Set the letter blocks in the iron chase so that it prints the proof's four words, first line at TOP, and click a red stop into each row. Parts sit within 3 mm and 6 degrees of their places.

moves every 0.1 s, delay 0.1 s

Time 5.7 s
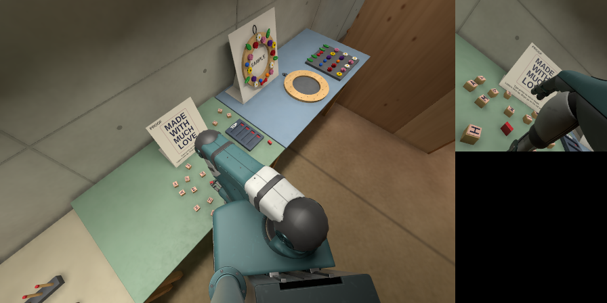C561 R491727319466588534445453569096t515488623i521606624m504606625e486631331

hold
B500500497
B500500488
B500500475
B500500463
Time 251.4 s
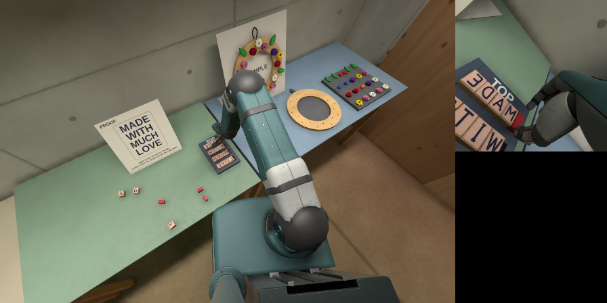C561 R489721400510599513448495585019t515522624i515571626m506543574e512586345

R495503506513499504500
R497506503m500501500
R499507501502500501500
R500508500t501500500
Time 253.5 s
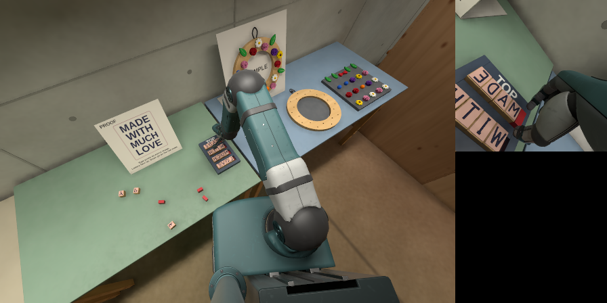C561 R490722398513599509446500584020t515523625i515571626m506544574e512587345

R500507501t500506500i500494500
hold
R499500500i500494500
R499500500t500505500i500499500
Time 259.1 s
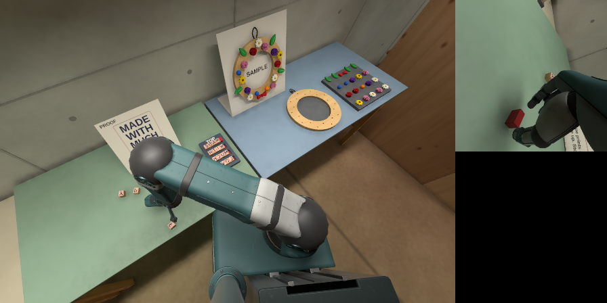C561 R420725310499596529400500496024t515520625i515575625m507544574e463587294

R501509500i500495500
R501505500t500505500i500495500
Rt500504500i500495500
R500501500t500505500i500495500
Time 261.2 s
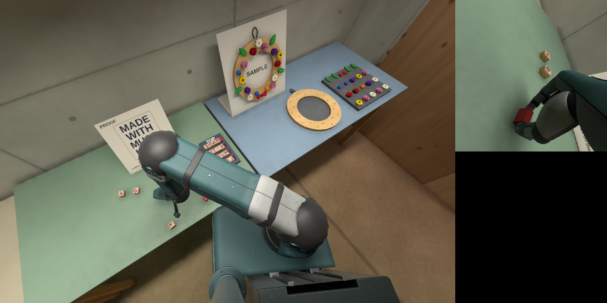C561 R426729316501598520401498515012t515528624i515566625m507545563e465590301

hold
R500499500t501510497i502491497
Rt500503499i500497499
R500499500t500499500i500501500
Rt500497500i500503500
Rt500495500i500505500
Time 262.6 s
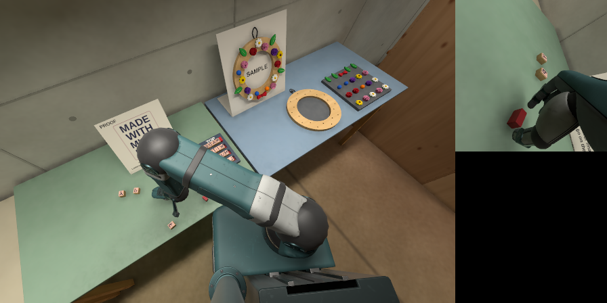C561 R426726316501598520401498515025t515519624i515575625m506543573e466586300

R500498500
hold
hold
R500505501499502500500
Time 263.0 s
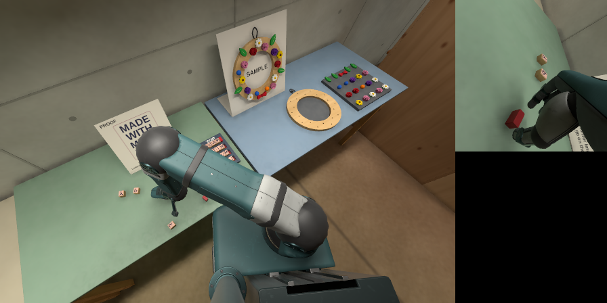C561 R426724316503598520401500514024t515519624i515575625m506543574e466585300

R499510501498503500500t500505500i500495500
R499510500
R500506500t500505500i500495500
R501504500t500504500i500495500
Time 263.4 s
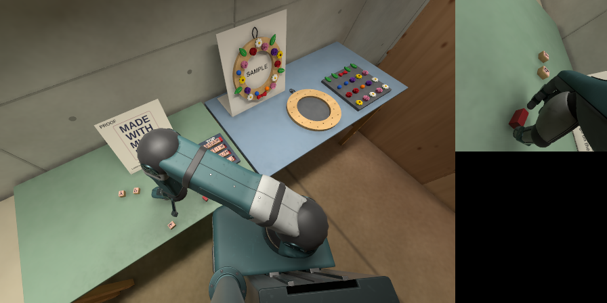C561 R425727316503598518401500516019t515523624i515571625m506543574e466588300

Rt500504500i500495500
Rt500504500i500495500
Rt500501500i500497500
R500500499t500504499i500495499
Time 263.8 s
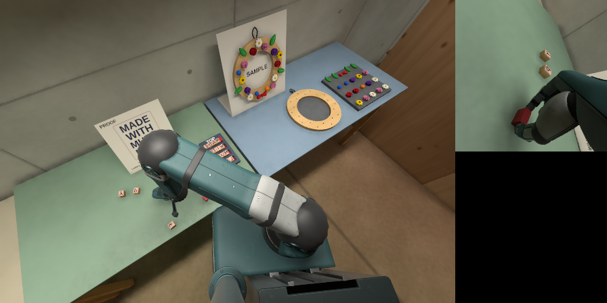C561 R426728316503598518401500516014t515526625i515567626m506543574e465589301

Rt501509497i502491497m500500497
R500500500t501513496i502487496
Rm500500497
R500496500t501513497m500500497
R500490500m500500497
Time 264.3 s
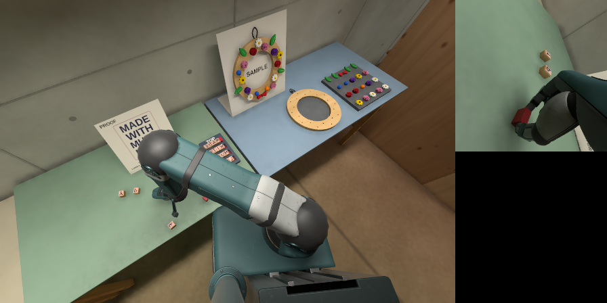C561 R426728316503598518401500516012t515528624i516565625m506543571e465589301

R501479502m500500497
R503466506500501500500
R507462516500504501500m500500497
R513468529500508501500
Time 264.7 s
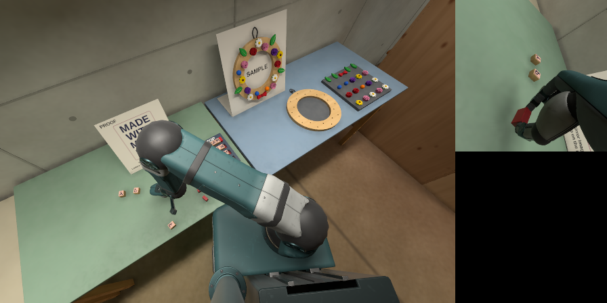C561 R426717318503598518402500518012t515528624i515565625m506543567e468580300

R519479541500510501500
R525490549501512501500m500501498
R530498551501513501500
R533500551501514502500
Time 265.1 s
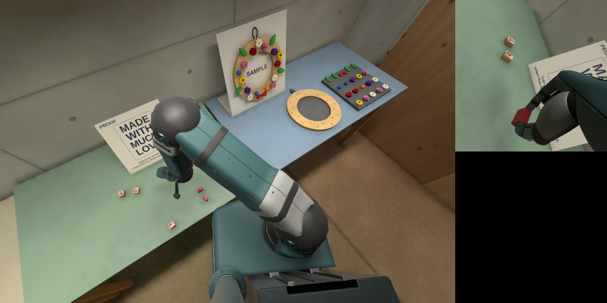C561 R433710333504598518405498531012t515528624i515565625m506544565e477572308

R536500550502514502500
R539500548502513501500
R542500545502513501500m500501499
R544500544502514501500
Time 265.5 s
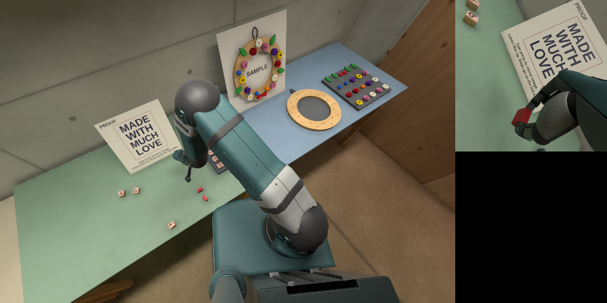C561 R450710356505598519415495552012t515528624i515565625m506545564e486573320

R546500542502514501500
R548500539502514501500
R550503536502514501500
R552508534502514501500
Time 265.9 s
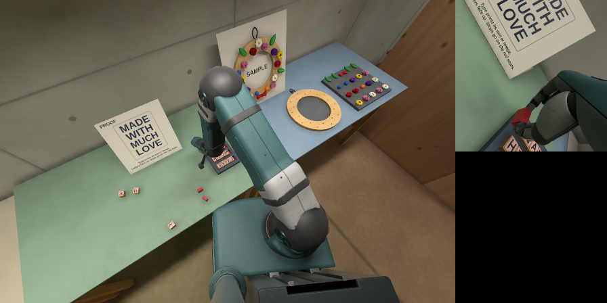C561 R469710373507598520427491568013t515528624i515565625m506545563e497573331

R552512532502513500500
R551515528502512500500
R544514521502510500500
R531510514502507500500
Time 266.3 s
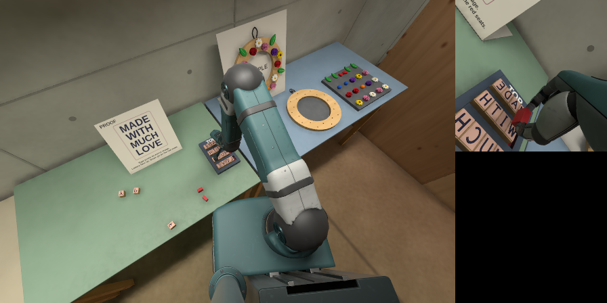C561 R491715386510597520442489581013t515528624i515565625m506545563e509578340

R518506508501504500500
R508502503
R503500501
hold
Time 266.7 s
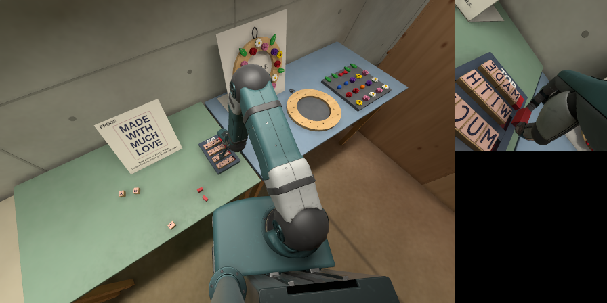C561 R497717389511597521446488583013t515528624i515565625m506545563e514582344

hold
R501506501500501500500
R502511501500502501500
R501511500
R499508499
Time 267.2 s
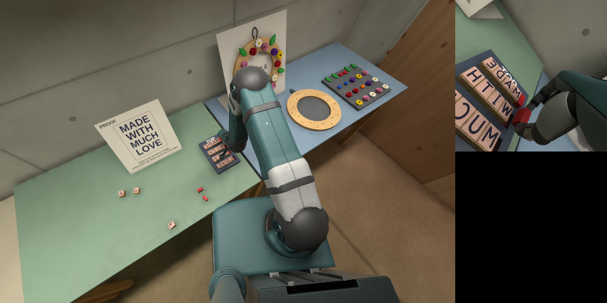C561 R498720389511597521447488584013t515528624i515565625m506545563e514584345

R498504498500500500500
R497502498
R498503498500500500500
R499504499
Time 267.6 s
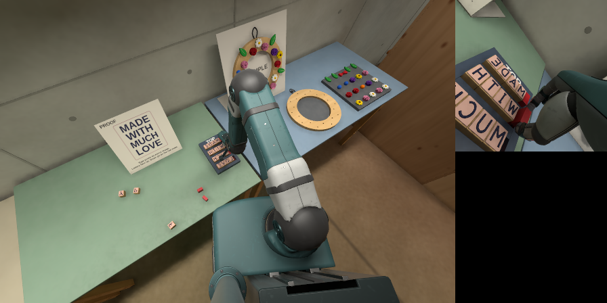C561 R497722389510597521447488584013t515528624i515565625m506545563e514586345

R500502499
R501501499499500500500
R501502500496500499500
R500503502493500497500
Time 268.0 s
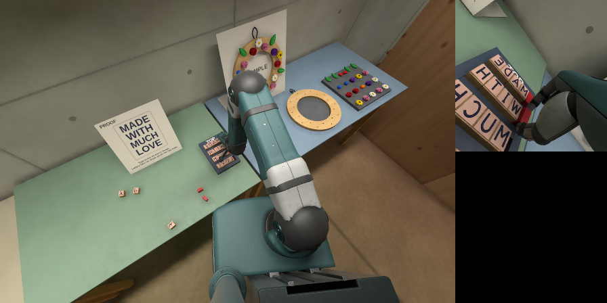C561 R497723388510597520447488584013t515528624i515566625m506545563e513587345

R499504502492500497500
R499505502493500498500
R500503501496500499500
hold
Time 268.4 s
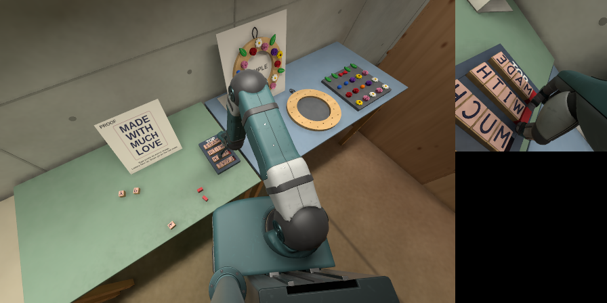C561 R496725389514599510447499585012t515528624i515566625m506545563e513586345

R500500500
hold
Rt501509498i501490498
R501500500t500503499i500497499
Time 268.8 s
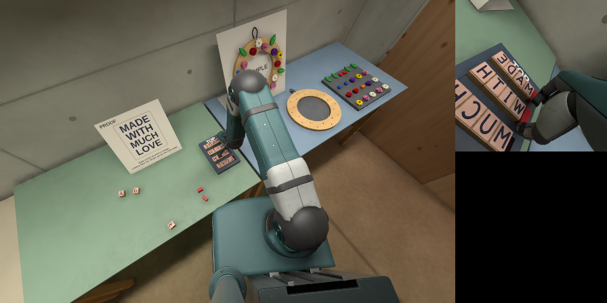C561 R496725389514599509447500585012t515528624i515566625m506545563e513586345

R501499499t500499500i500501500
Rt500497500i500503500
Rt500497500
hold
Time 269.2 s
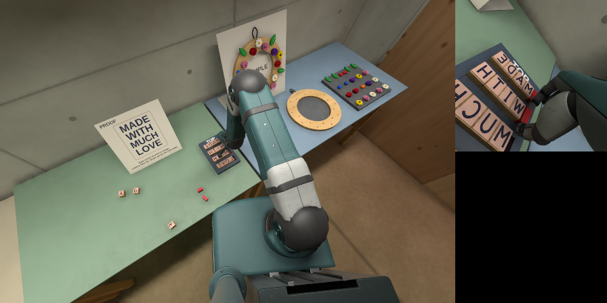C561 R497725388514599509447500585015t515527624i515569625m506545563e513586345

Ri500501500
hold
R500495500t500499500m500500501
R500490501501500500500t500498500m500499505
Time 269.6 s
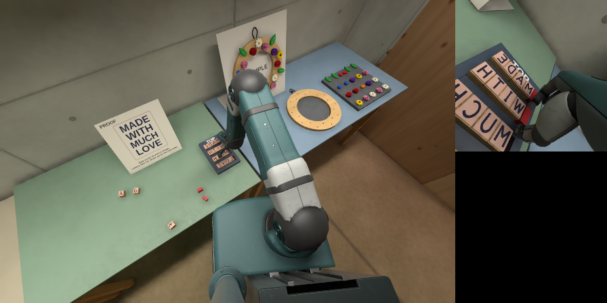C561 R497725388514599509447500585018t515525624i515570625m506545563e513586345

R496488505507500503500m500498507
R493490509513499505500m500498508
R493495509513499505500m500499504
R494501507510500504500m500499503
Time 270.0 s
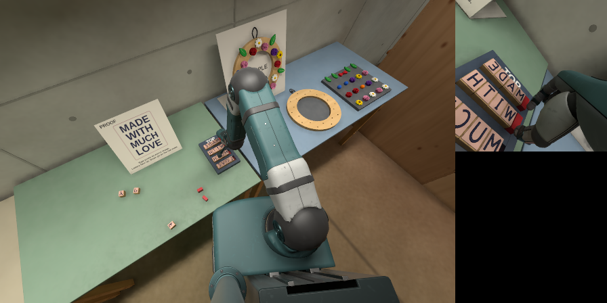C561 R495721390511598516447492585019t515523624i515570625m506544569e513585345

R497506504506500503500m500500502
R499507502
R500508500t501499501m500501502
R500509500
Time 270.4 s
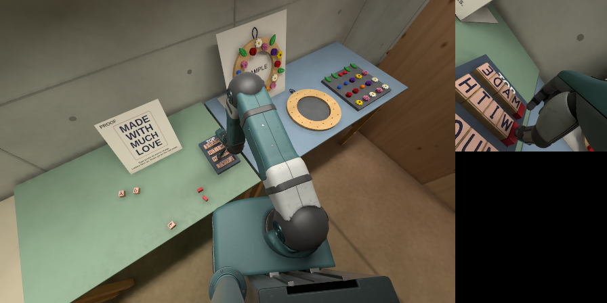C561 R493721394506596528447479582018t514524623i515571625m506543573e512589346

hold
hold
R499502502t502497502
R500497501500500500500t502496502
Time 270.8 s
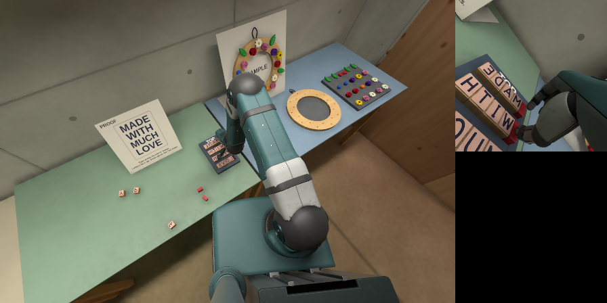C561 R493721394506596528447480583017t514525624i515571625m506543574e512589346

R502497496496500498500
R505499491490499496500t500499500
R506501490488499495500t499501499
R506502492488500495500
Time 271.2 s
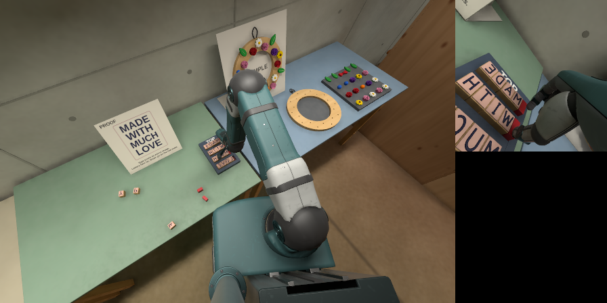C561 R494721391508597523447485583021t516521625i515571625m506543574e513585345

R504501495492500497500
hold
hold
hold
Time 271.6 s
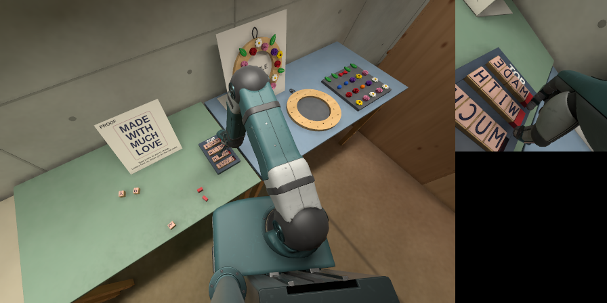C561 R496721388514599510446500584019t515522625i515571625m506543574e514583344

R500506501
R500511500
R500510500
R500506501t500505500i500495500
